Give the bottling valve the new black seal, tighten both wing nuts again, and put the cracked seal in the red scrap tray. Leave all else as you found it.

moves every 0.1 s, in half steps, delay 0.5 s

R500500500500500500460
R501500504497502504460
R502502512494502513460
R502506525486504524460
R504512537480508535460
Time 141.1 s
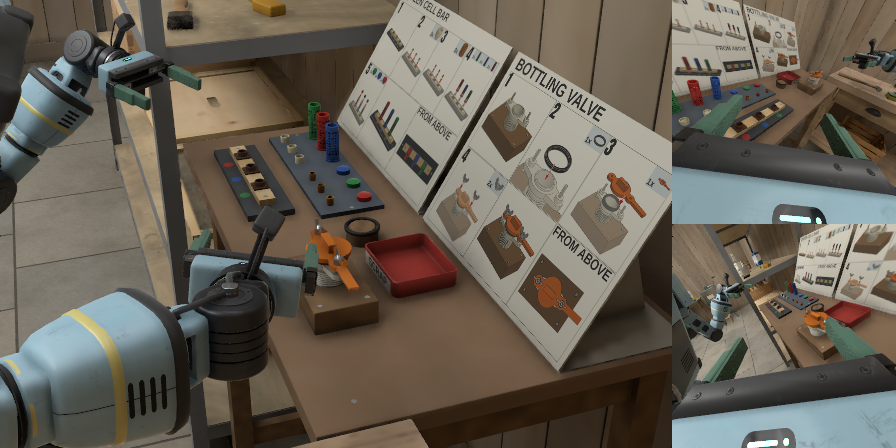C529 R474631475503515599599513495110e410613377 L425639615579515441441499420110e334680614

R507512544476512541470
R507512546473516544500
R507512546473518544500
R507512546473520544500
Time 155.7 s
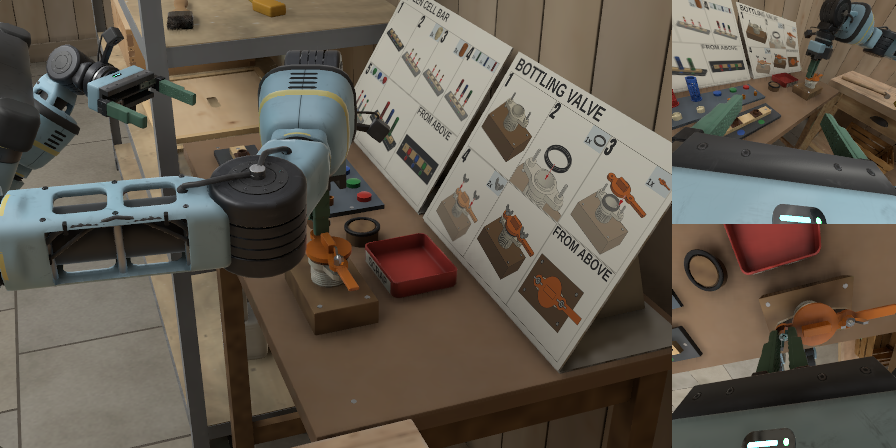C529 R489654524500600500532500405012e477608448 L427639596584515448447499415110e335680587

R500500500500404502500
R500500500500402502500
R500500500500402502500
R500500500498404501500
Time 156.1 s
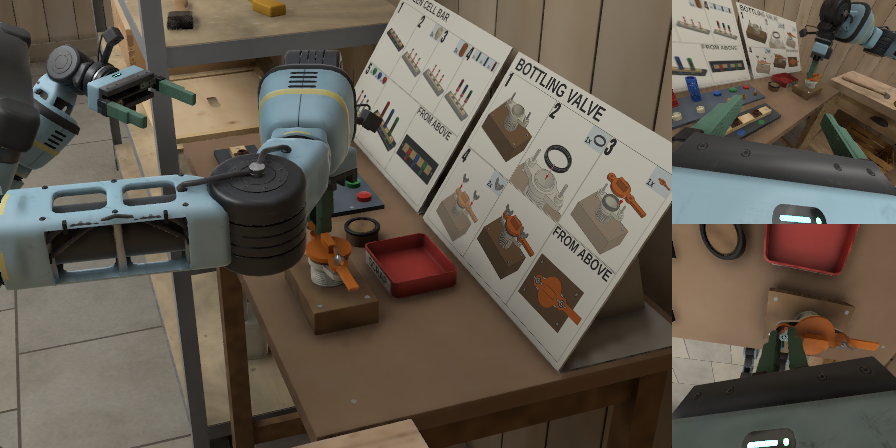C529 R489654524500600500574500433012e477608448 L427639596584515447447499415110e335680587

R500498500498404501500
R500498500498402501500
R500498500500402502500
R500498500500406502500
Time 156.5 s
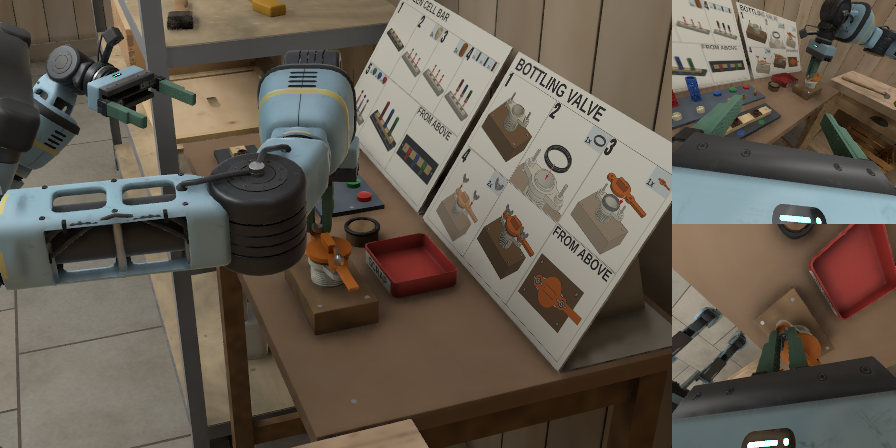C529 R489654524500600500600500499012e477608448 L427639596584515447447499415110e335680587

R500498500500422502500
R500500500498442501500
R500498500500468500500
R500494500
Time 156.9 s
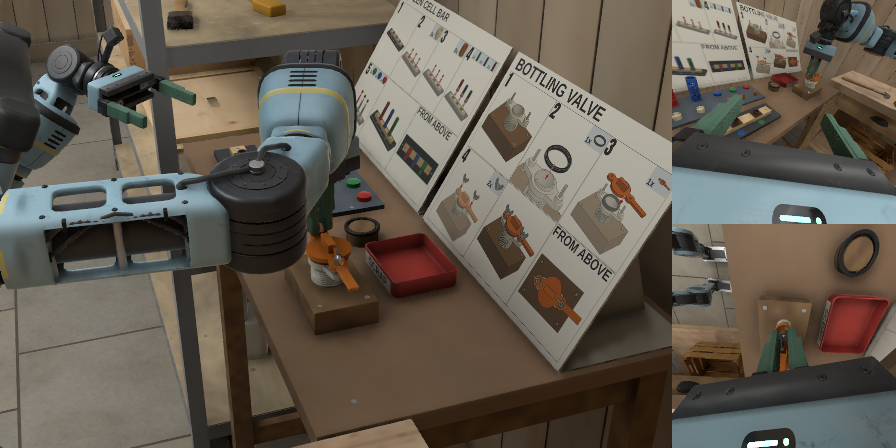C529 R489654524500600500575500566012e477607448 L427639596584515448447499415110e335680587

hold
R500498500
hold
hold
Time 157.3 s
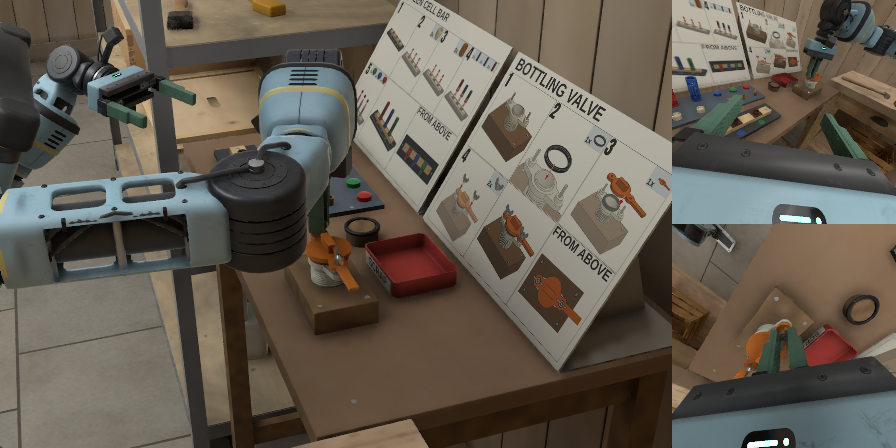C529 R489654524500600500525500597012e477607448 L427639596584515448447499415110e335680587

R500490500
R497480503500504500500
R488478516500522500500
R476482531500544500500
R464488547500568498500e489484545
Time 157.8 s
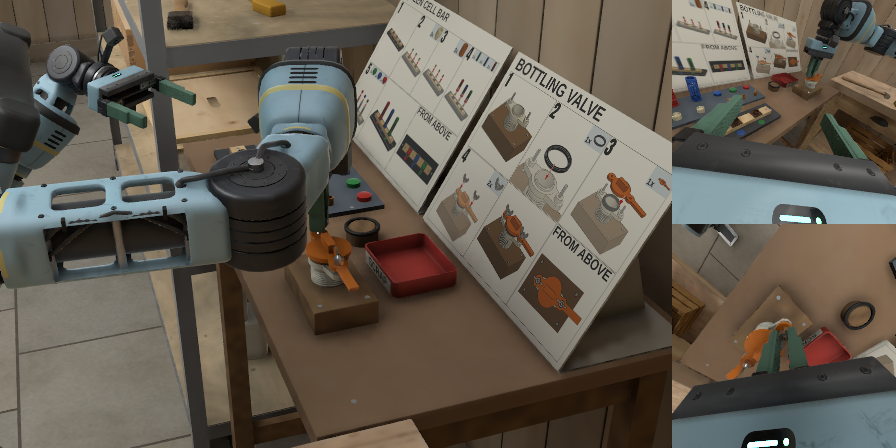C529 R489653524500600500521500598012e477607448 L427639596584515447447499415110e335680587

R456496557500586498500
R450504562500594498500
R451516560500592498500
R459542554502582499500
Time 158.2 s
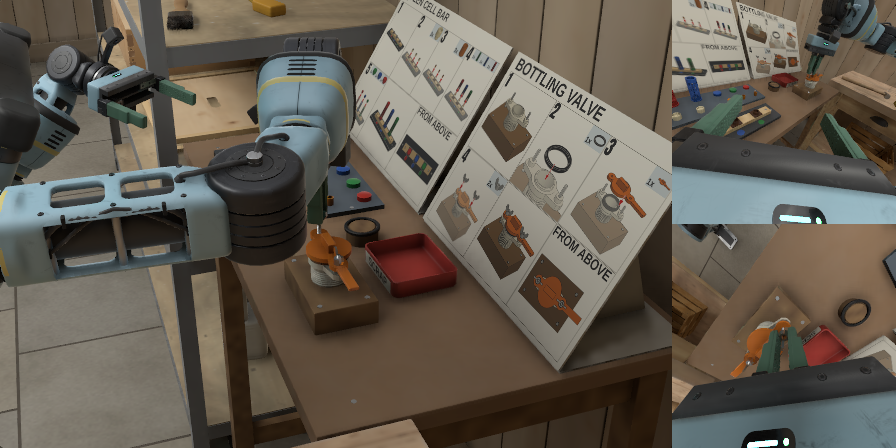C529 R488649526500600500528500596012e477605450 L427639596584515447447499415110e336680587

R467570544502566499500
R480588524502540500500
R494590507
R500574498500502500500
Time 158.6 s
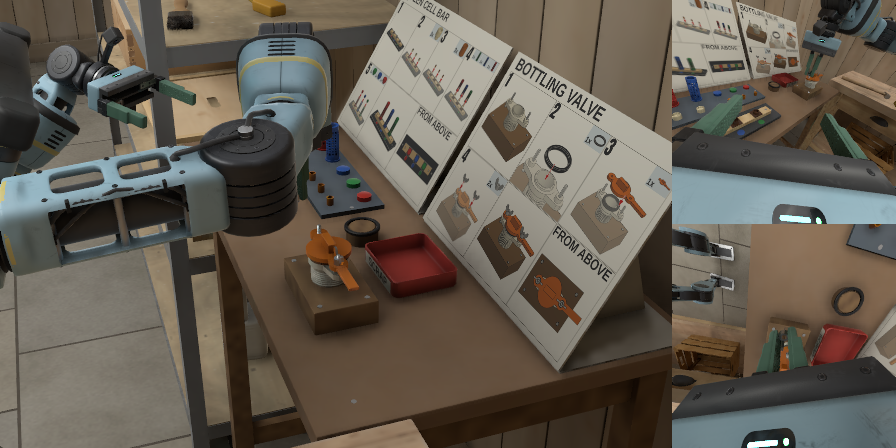C529 R478648537500600500577500563012e474603461 L427639596584515448447499415110e335680587

R500554498
R498536501
R500522500
R500510500
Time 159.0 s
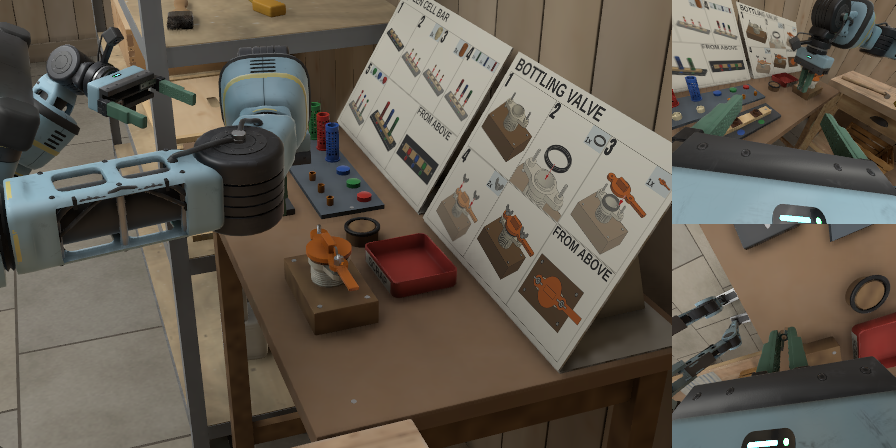C529 R471662546500600500598500520012e470610469 L427639596584515448447499415110e335680587

hold
R500500500
hold
R500500500500500500514
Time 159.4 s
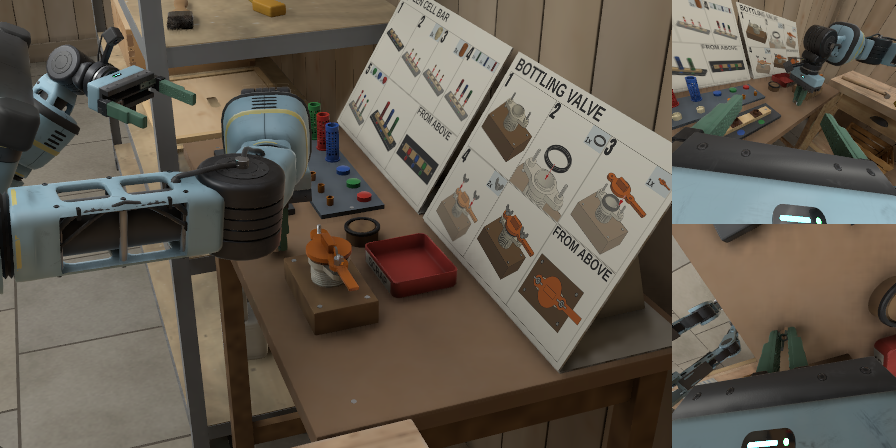C529 R471675546500600500598500519012e470617469 L427639596584515448447499415110e335680587

hold
hold
hold
hold
R500490500
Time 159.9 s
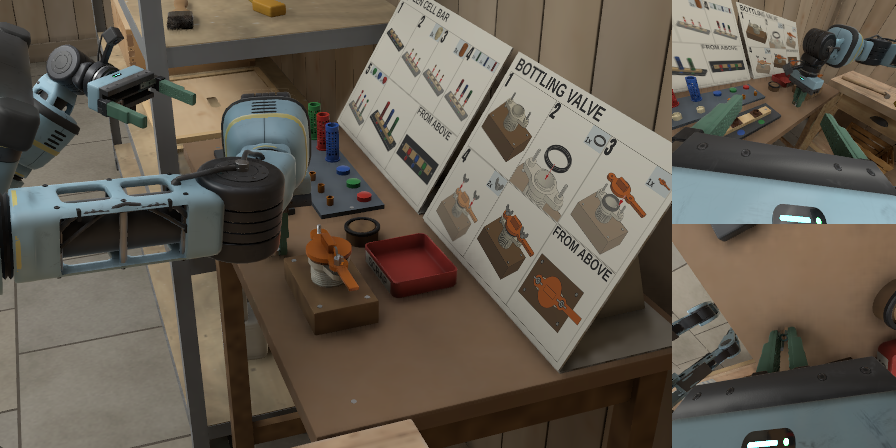C529 R471676546500600500598500519012e470617469 L427639596584515448447499415110e335680587

R500478500
R500456500
R500436500500502500500
R503414497500508500500
R507406487500522500500
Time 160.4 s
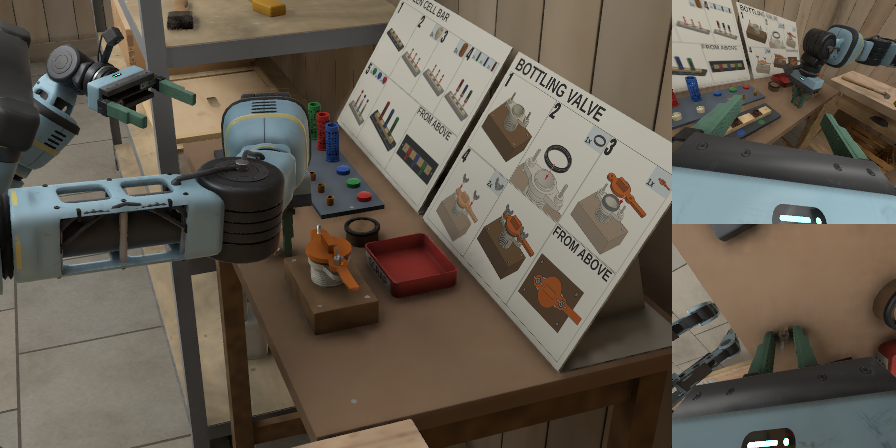C529 R471676546500600500598500519026e470617469 L427639596584515448447499415110e335680587

R517420471500552500500
R525446455500580500500
R529472447500592500500
R531488448500596500500
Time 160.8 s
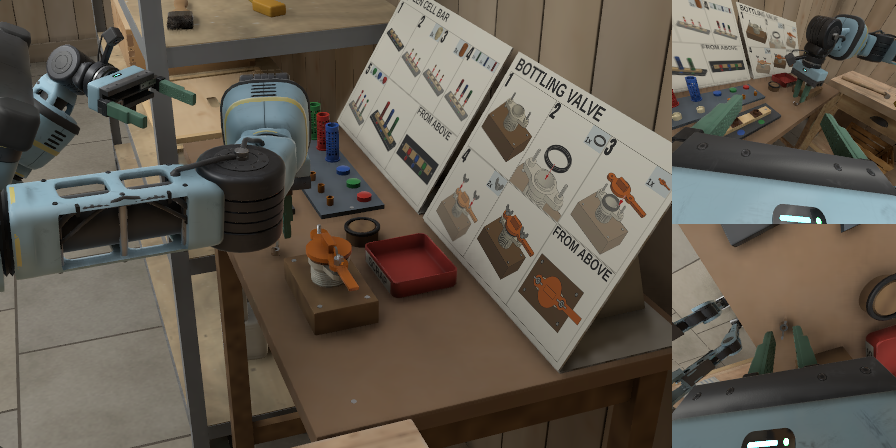C529 R471667546500600500598500518026e470613469 L427639596584515447447499415110e335680587

R531498448500596498500
R531500448500596498500
R531500446500596500500
R529500445500596500500
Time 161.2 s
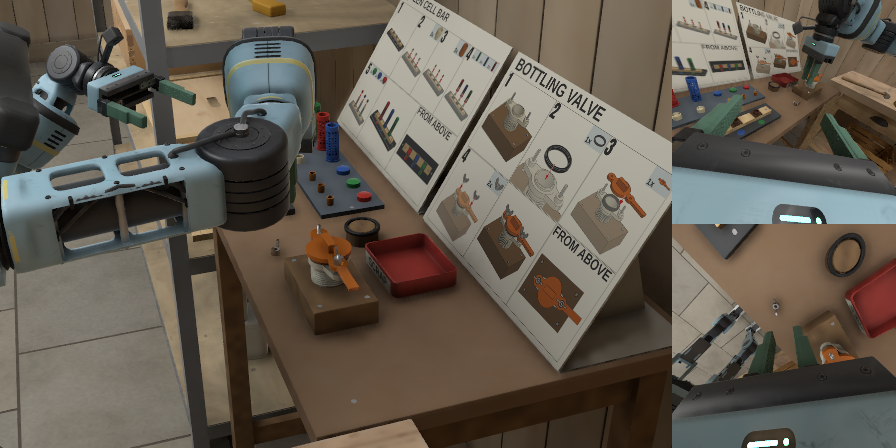C529 R473651542500600500600500490026e473604464 L427639596584515447447499415110e335680587

R529500447500596500500
R531500448500596500500
R531500448500596500500
R529502447500594498500e503496451
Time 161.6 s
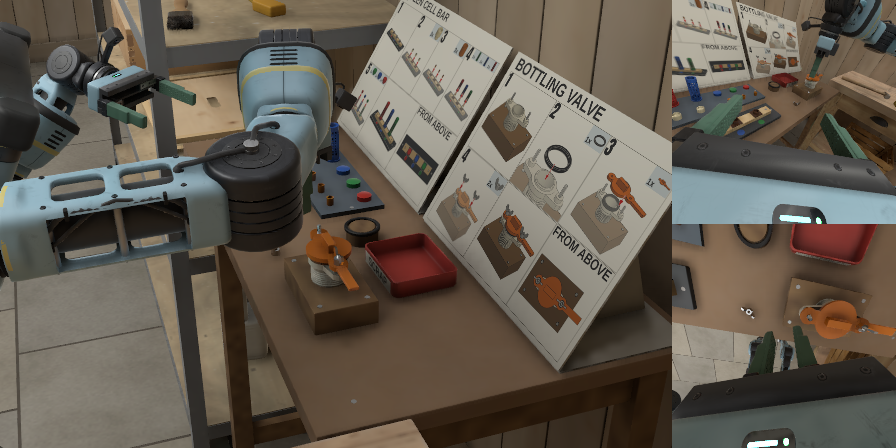C529 R481649529500600500561500421026e476604452 L427639596584515447447499415110e335680587

R528502449499590498500
R525502455500582500500
R518514469500558500500
R510528482500532500500
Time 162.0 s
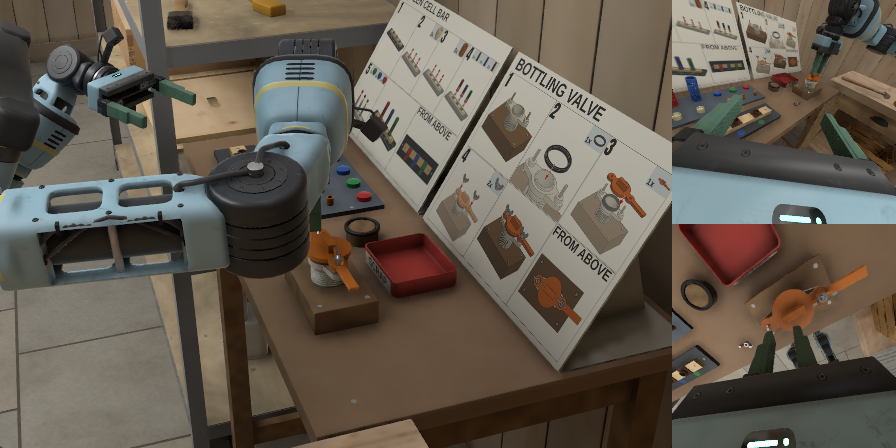C529 R488648517500600500493500400026e478605441 L427639596584515447447499415110e335680587

R504528493500514500500
R500520498
R500512500
R500504500500500500474
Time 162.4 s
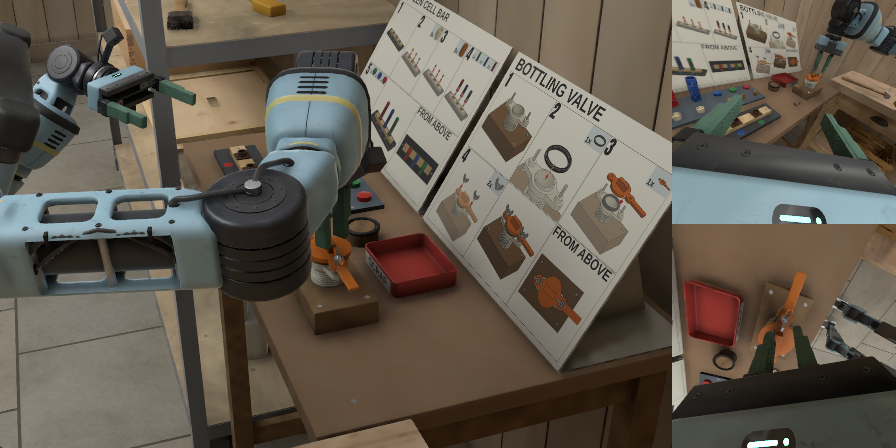C529 R494649506500600500432500426026e479605431 L427639596584515447447499415110e336680587

hold
hold
hold
hold
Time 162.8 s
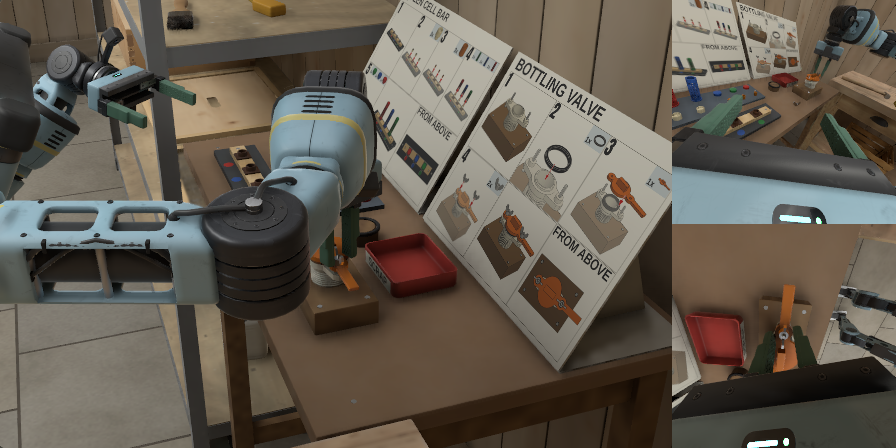C529 R496654504500600500422500438026e479608429 L427639596584515448447499415110e336680587

hold
R500500500500474502500
R500500500500448502500
R500500500500424500500
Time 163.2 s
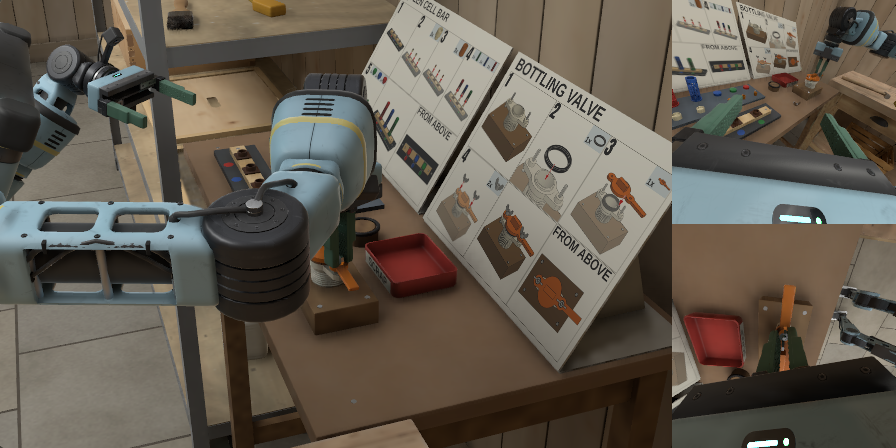C529 R496655504500600500422500438012e479608429 L427639596584515447447499415110e336680587

R500500500500404500500
R500500500500396502500
R500500500500400502500
R500500500500416500500
R500500500500436500500
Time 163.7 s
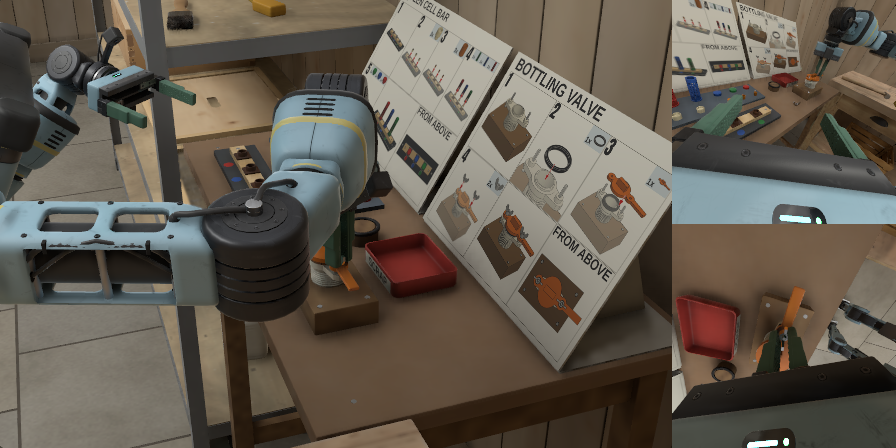C529 R496655504500600500440500420012e479608429 L427639596584515447447499415110e336680587

R500500500500464500500
hold
hold
R500500500500500500515
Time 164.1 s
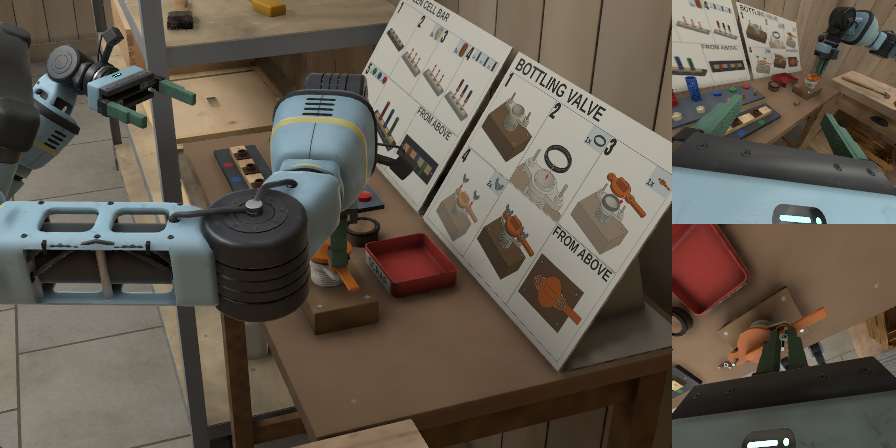C529 R496655504500600500510500401012e479608429 L427639596584515448447499415110e335680587

R500500500498500500509
hold
hold
R500498498
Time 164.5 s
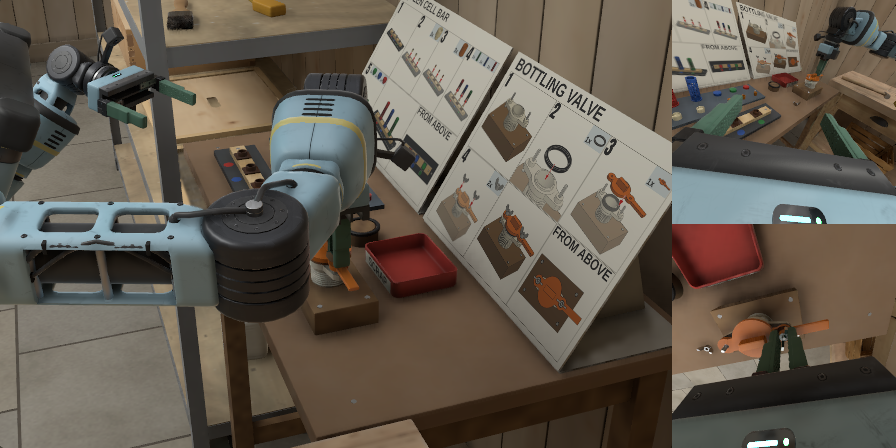C529 R496655504500600500532500405012e479608429 L427639596584515447447499415110e335680587

R500484498
R501472494502500500509e500478492
R500474482e499482479
R500486465
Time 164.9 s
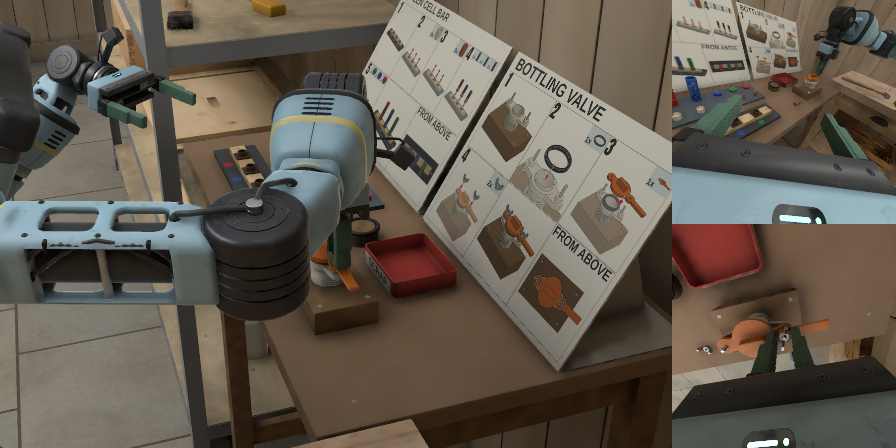C529 R496655504500600500532500405021e479608429 L427639596584515448447499415110e335680587

R497498458
R497504460
R499512477
R503516495
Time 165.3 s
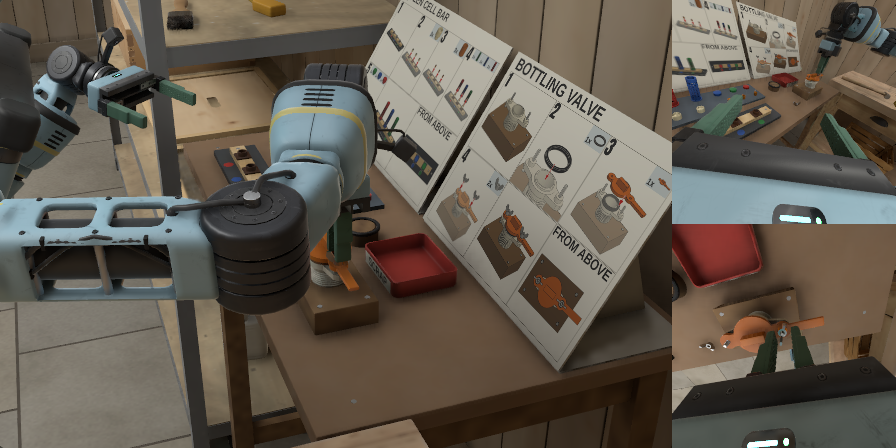C529 R496651503500600500532500405021e479606429 L427639596584515447447499415110e336680587

R525512508
R545504517
R538500530
R518498537
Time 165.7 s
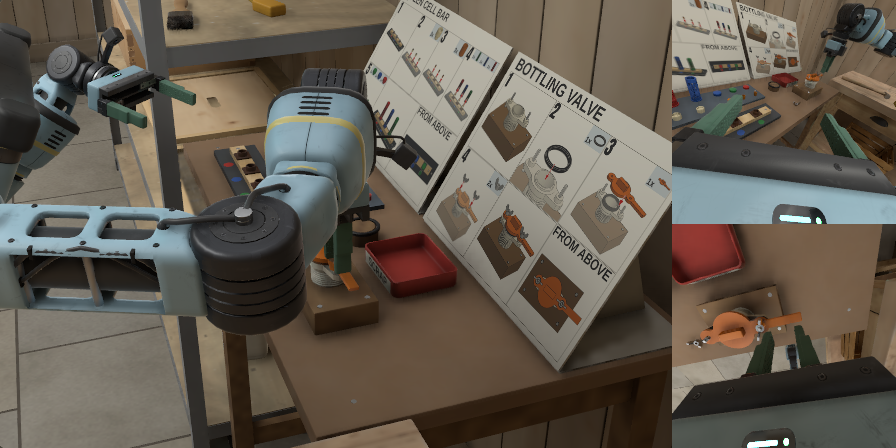C529 R496650495500600501532500405030e478605421 L427639596584515447447499415110e336680587

R492498535
R473498529
R456500512
R447500492500500500500
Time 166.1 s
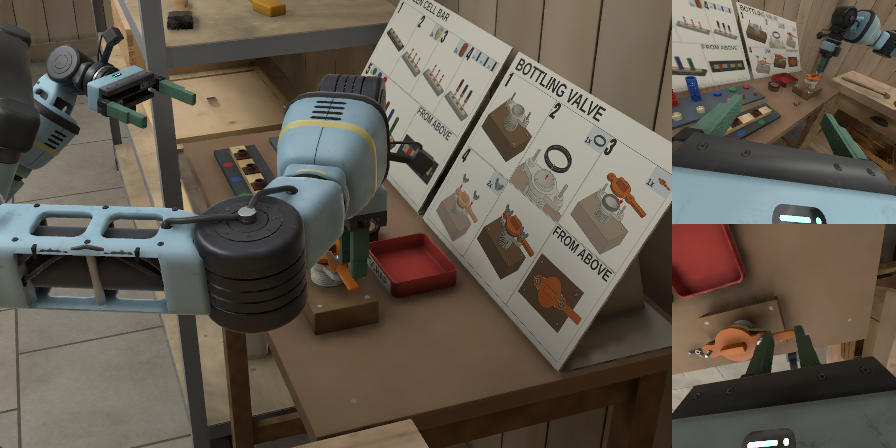C529 R502652497500600500532500405030e478607423 L427639596584515448447499415110e336680587

R455500473
R480500462
R507500463
R530500470
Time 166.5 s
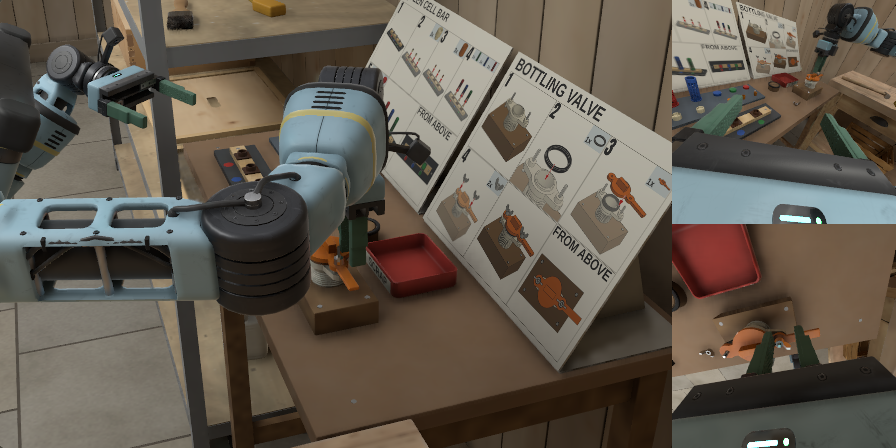C529 R499652503500600500532500405029e479606429 L427639596584515448447499415110e336680587

R546500488
R553498508
R543498528
R522500538
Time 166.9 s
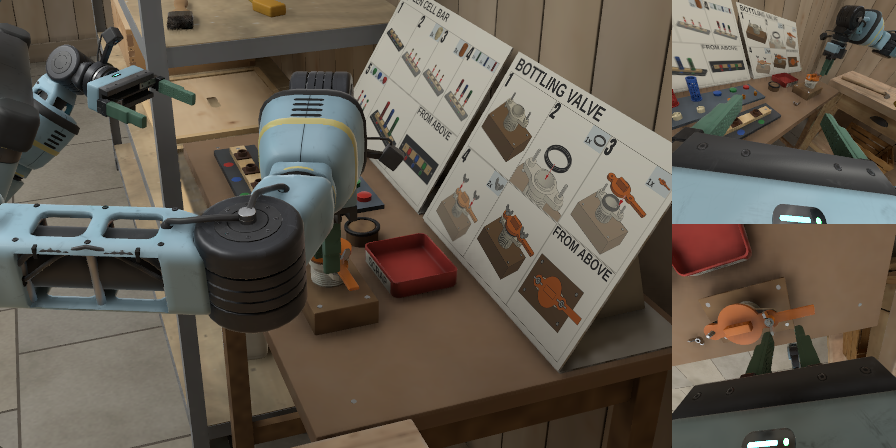C529 R492652498500600500533500405030e478607423 L427639596584515447447499415110e335680587

R493500537
R473498529
R456498512
R447500492e498496473
